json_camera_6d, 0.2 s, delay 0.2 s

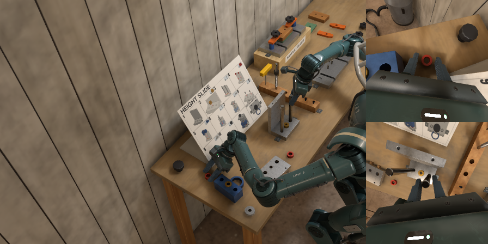R 466 -95 1906, -18 64 74, 15 -73 67, 27. L 108 221 1870, -52 74 43, -35 -64 68, 42. Base. Camera 1531, -15 -68 -72
{"right": {"position": [0.466, -0.095, 1.906], "rotation": [-0.972, -0.231, -0.039, 0.147, -0.731, 0.666], "gripper": 0.027}, "left": {"position": [0.108, 0.221, 1.870], "rotation": [-0.783, -0.204, -0.588, -0.346, -0.643, 0.683], "gripper": 0.042}, "base": [0.000, 0.000, 0.000]}

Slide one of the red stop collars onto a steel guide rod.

{"right": {"position": [0.466, -0.095, 1.906], "rotation": [-0.972, -0.231, -0.040, 0.146, -0.731, 0.666], "gripper": 0.027}, "left": {"position": [0.107, 0.223, 1.871], "rotation": [-0.782, -0.205, -0.588, -0.344, -0.645, 0.683], "gripper": 0.042}, "base": [0.000, 0.000, 0.000]}
